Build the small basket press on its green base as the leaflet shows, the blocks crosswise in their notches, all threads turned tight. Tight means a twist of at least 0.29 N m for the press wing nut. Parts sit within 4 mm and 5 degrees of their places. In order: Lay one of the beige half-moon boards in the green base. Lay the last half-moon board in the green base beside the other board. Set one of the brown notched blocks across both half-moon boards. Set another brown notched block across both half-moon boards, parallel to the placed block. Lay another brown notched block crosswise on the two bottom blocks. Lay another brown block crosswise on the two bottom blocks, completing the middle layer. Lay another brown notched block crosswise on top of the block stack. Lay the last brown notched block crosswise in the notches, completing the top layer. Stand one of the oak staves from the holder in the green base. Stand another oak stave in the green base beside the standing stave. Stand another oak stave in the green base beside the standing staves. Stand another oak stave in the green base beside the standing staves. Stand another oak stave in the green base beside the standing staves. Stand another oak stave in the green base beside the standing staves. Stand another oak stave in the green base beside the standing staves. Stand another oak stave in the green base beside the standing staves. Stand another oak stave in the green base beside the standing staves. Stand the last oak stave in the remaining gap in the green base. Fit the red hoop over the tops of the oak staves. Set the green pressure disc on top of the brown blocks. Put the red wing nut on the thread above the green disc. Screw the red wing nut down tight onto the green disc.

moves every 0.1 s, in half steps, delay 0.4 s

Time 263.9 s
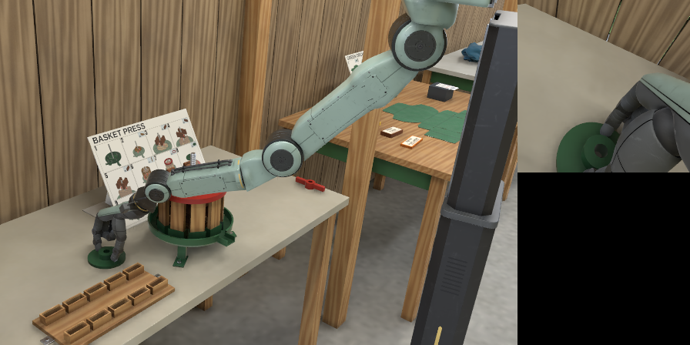C524 R411724599483596480421499561030t520520649i520586650m508553589r486548580e525637586

R503506500t500516497i502485496m500500497r500500497
Rt501526493i504474492m500499496r500500496
Rt502527493i505473491
Rt502528493i505472491m500500496r500500497
Rm500500496r500500497
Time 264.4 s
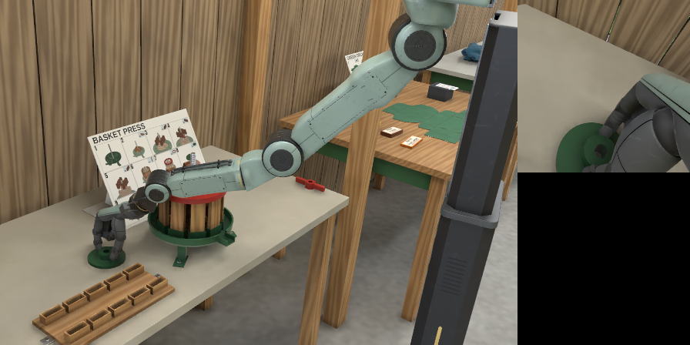C524 R411724599483596480421499561025t520524649i520583650m508553589r486548580e525637586

Rm500500496r500500497
Rm500500496r500501497
Rm500500496r500501497
hold
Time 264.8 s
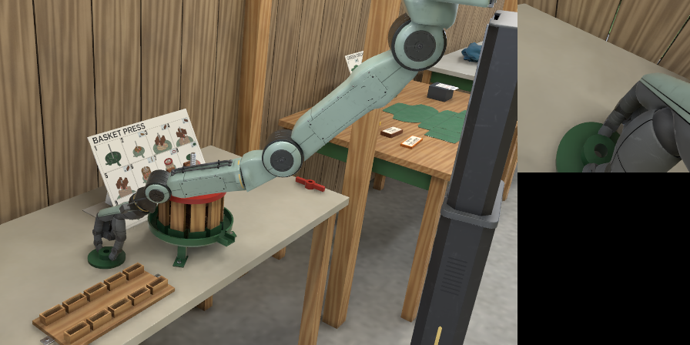C524 R411724599483597480421499561021t521526648i521581650m508552585r486549576e526637586

Rm500501497r500501497
hold
hold
R501502498m500501499r500501498
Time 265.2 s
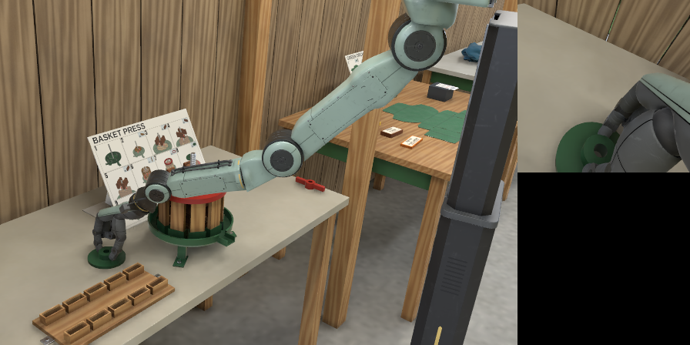C524 R411724599483597480421499561021t521526649i521581650m508552580r486549572e526637586

R501490498
R501476498
R499454502502498501500
R499436502
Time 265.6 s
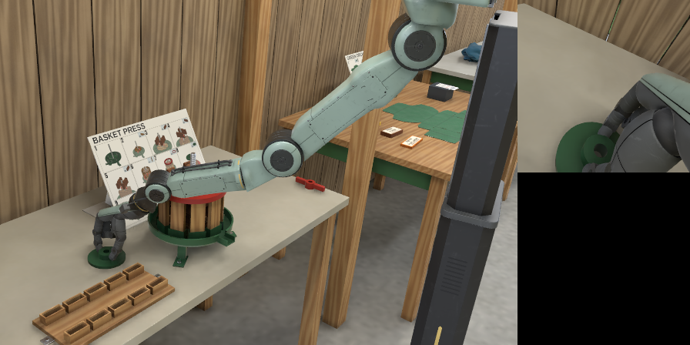C524 R411724599483597480421499561022t521526649i521581650m508553577r486550569e526637586

R510426504
R519422509
R525418514
R530412518
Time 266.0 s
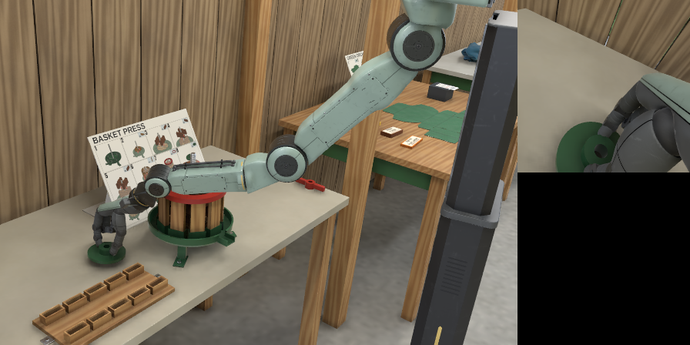C524 R411718599483597481420498560022t519526649i521581650m508554576r486551567e529640586

R537408521t504528492
R542402525
R542398528
R543398532
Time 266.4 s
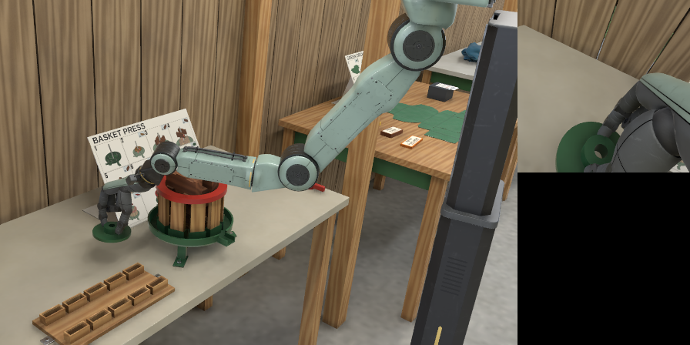C524 R415702601483597481420498560022t519526649i521581650m508554576r486551567e537645586

R545400534t505528493
R549404535
R554408536
R561412539
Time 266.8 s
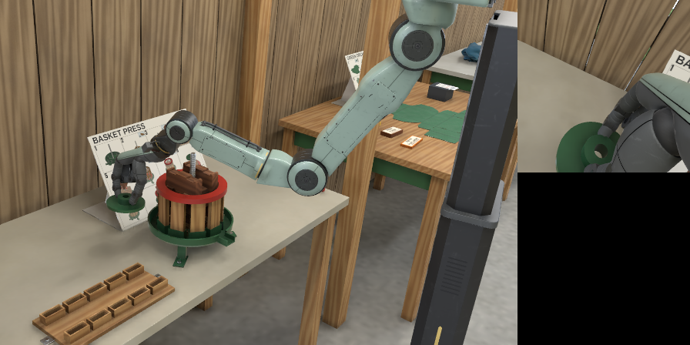C524 R424681606482597481420497560022t519526648i521581650m508554576r486551567e543649587

R567418542
R576430544
R583450548
R590474549
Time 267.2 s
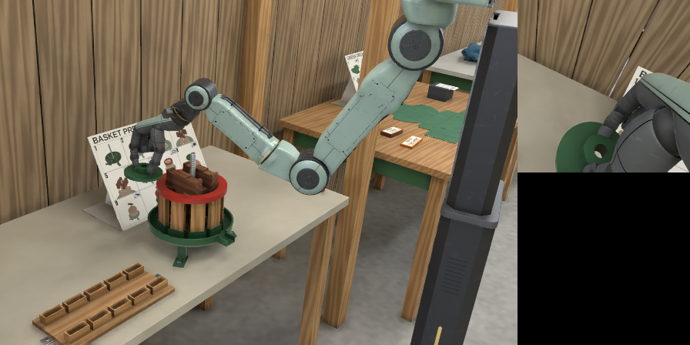C524 R436661614482597481420497560022t520526649i521581650m508554576r486551567e545650590

R587494543
R568506532
R543508521
R519504509t505528492i503473491
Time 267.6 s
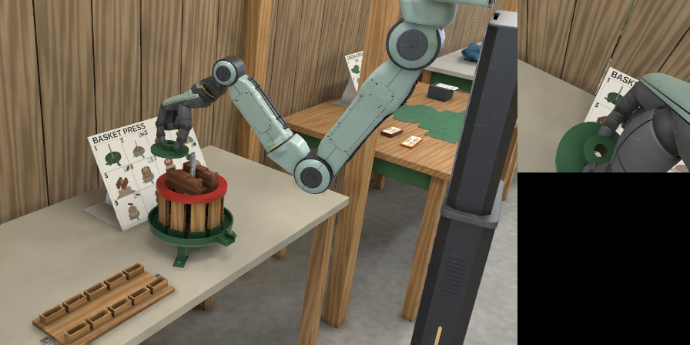C524 R453649624482597481420497560022t520526649i521581650m508554576r486551567e549651595

R505498504500500497500
R500496500
hold
R502498501
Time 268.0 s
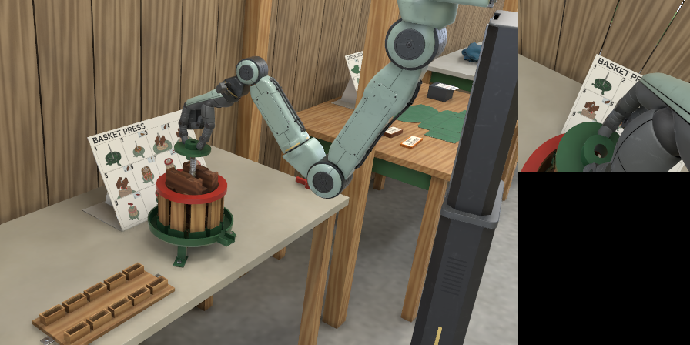C524 R466650630482597481420498560022t520526649i521581650m508554576r486551567e558655596

R500500500501500498500
R501506498
R501516498501500498500
R500524500
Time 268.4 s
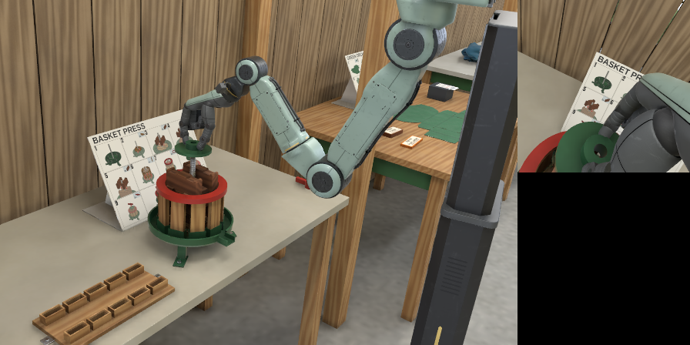C524 R466650630484597481420499560022t522526649i520581650m508554576r486551567e558655597

R501526498
R503526500
R502526501
R502526501
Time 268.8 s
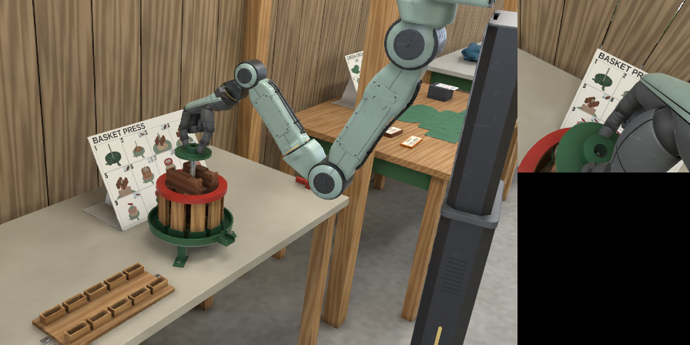C524 R466654630485597481420499560022t522526649i520581650m508554576r486551567e559655596

R501526498t502528492
R501522498
R501516498
R502510501
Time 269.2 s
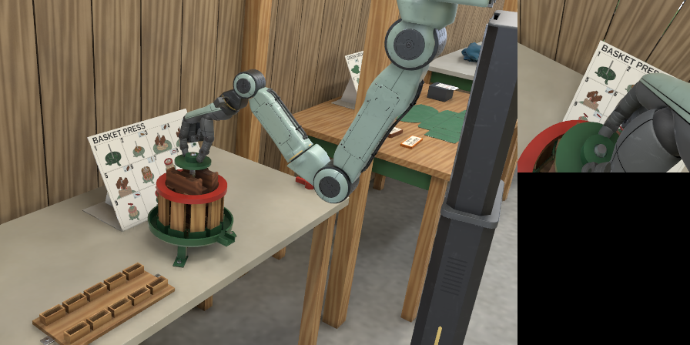C524 R466661630485597481420499560022t522526649i520581650m508554576r486551567e563656594

hold
hold
R501502498t501524494i504476493
Rt500510498i501490498
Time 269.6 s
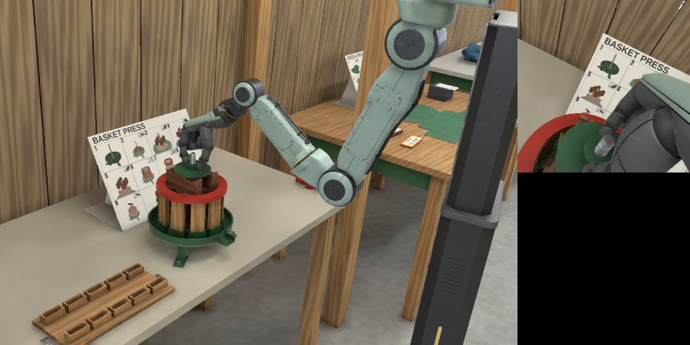C524 R466666630485597482420499560022t521526649i520581650m508554576r486551567e566658592

Rt500499500i500501500
hold
Rt500499500
Ri500500499
Rt500498500i500501500
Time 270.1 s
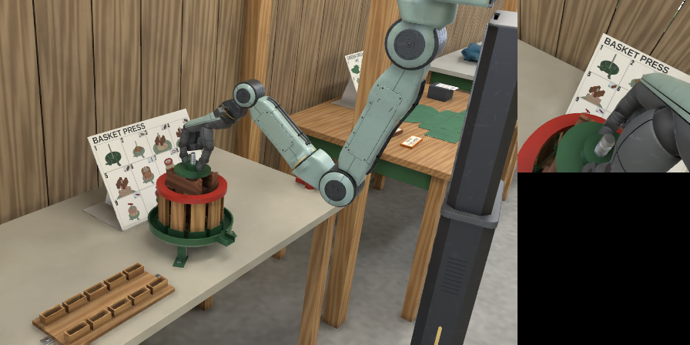C524 R466666630484597482420499560023t521526649i520581650m508554576r486551567e566658592

R500500500t500494500i500507500m500499503r500499502
Rt499491500i500511500m500499507r500499506
Rt498492500i499508500m500500507r500498509
Rt498494500i500503500m500500507r500498508
Rm500499506r500499506
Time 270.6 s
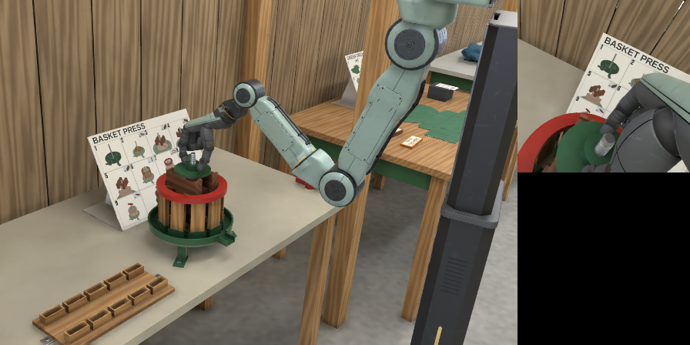C524 R466666630485597481420499560026t521524649i520585650m508554576r486551567e566658592

Rt498499500i500499500m500499505
Rr500500502
Rt499501500m500500502
R500484500t499502500
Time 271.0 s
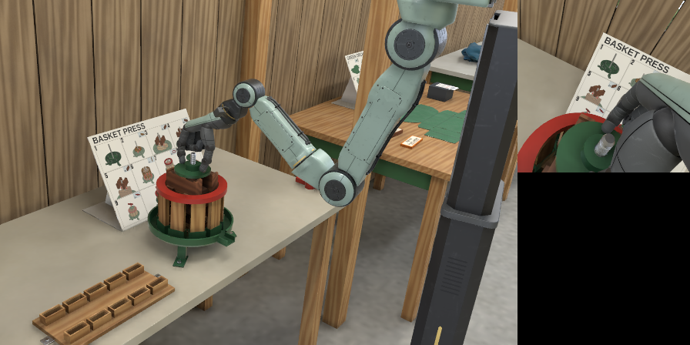C524 R466666630485597481420499560039t520515649i519593650m508553585r486549577e566658592

R500462500
R499450502t501503500
R500450500t501504500
R500466500t501503500
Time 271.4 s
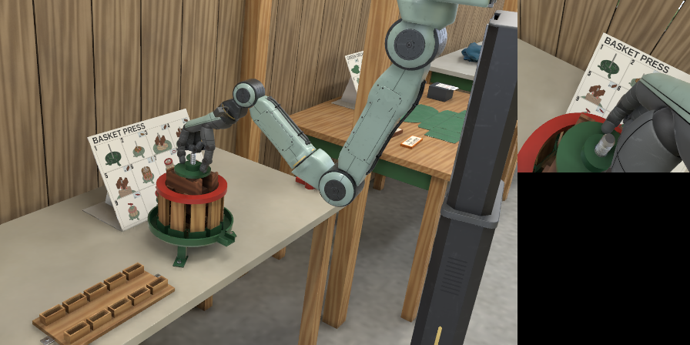C524 R466666630485597481420499560038t519515649i519593650m508552589r486548579e566658592

hold
R500498500
hold
R502500501i500499500
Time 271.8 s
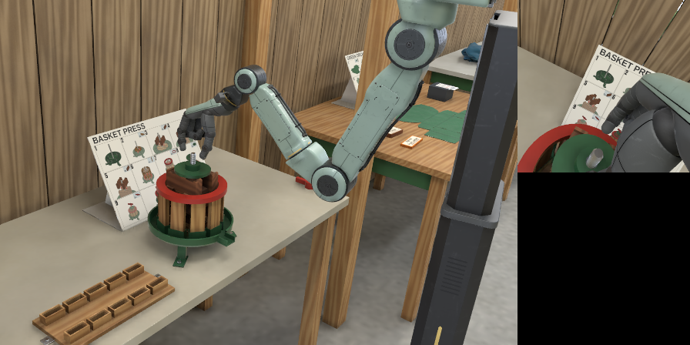C524 R466656630484597482420499560035t519519649i519593650m508552590r486548579e561656595

R514508515501506498500t500501500i500498500
R531520535501514498500t501507499i501493499m500500498r500500499
R552530556503524497500t500502500i500499500m499500500r500500501
R568540572503532497500
R575544578505534497500m500500501r500500501
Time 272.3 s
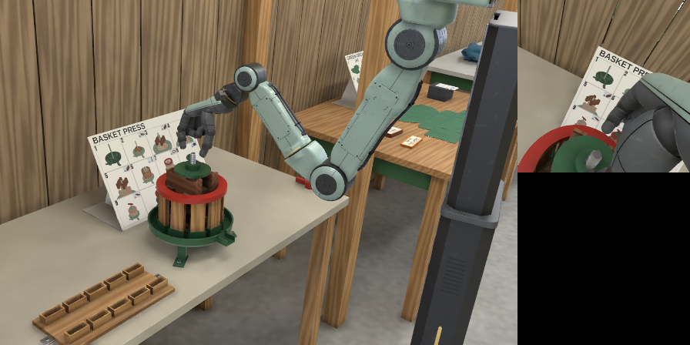C524 R466655630485597482420499560034t519519649i519593650m508552590r486548579e560656595

R575544578504534495500
R572544578504534495500
R573544581505534494500
R575546581504534493500
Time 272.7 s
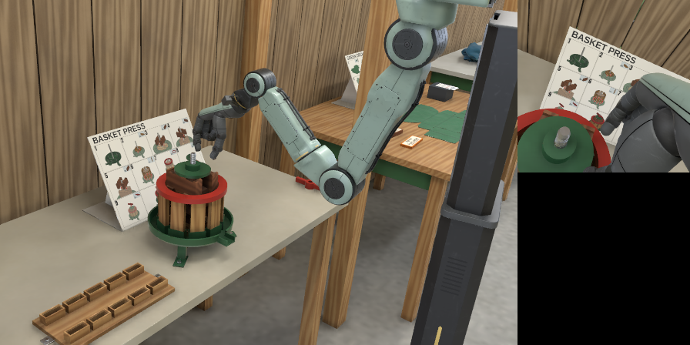C524 R476661642484598485432499573030t520522649i520590650m508552589r486548580e568658594

R574546580502534494500
R573544581502534494500
R574544580504534493500
R574544580504536493500
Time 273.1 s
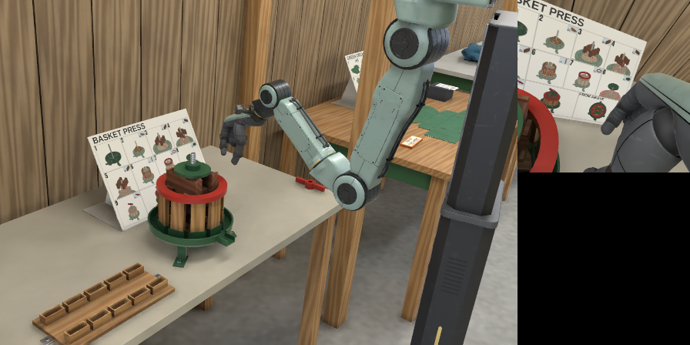C524 R493671659484598492452499588031t519522649i520591650m508552589r486548580e577660592

R573544581502536494500
R573544581502534494500
R573546581502534494500
R573544581501534493500
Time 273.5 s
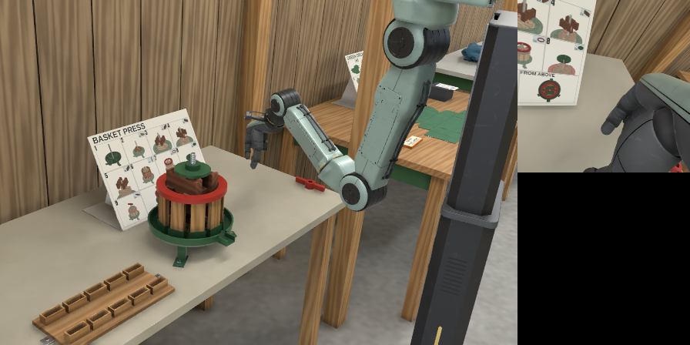C524 R510681677487599496476500597031t519522649i520591650m508552589r486548580e580661592

R574542582501534493500
R574544582501534493500
R573544581501536493500
R571542583501536493500
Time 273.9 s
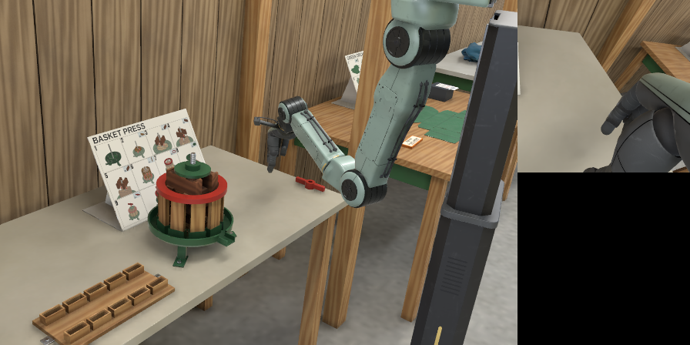C524 R526691695490599500503501600031t519522649i520591650m508552589r486548580e581660596

R571542583501534493500
R571542580500532494500
R568540577500532494500
R557532565501528496500
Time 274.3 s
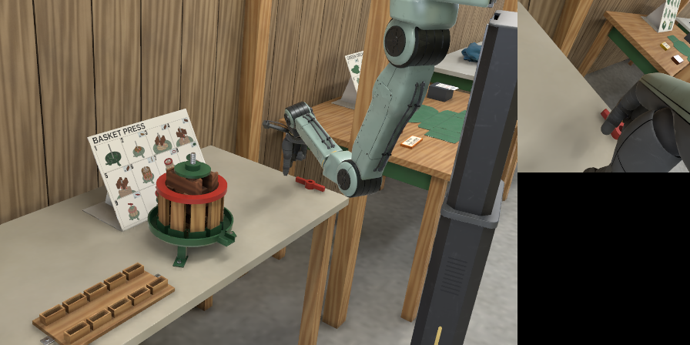C524 R543701713494600500529501596031t519522649i520591650m508552589r486548580e579657606

R543524548501520496500
R526514528501512496500
hold
hold
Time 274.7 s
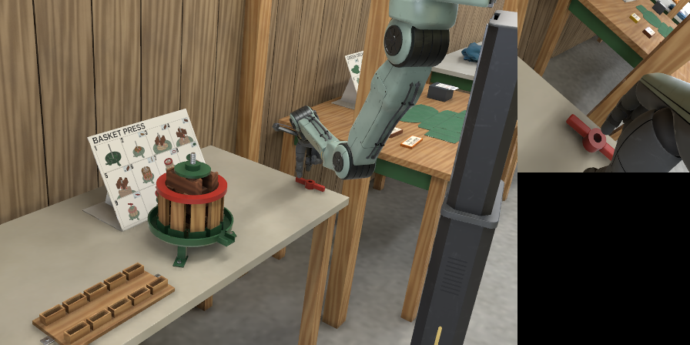C524 R559711731498600499552501586031t519522649i520591650m508552589r486548580e577651622

R499498502
hold
hold
hold
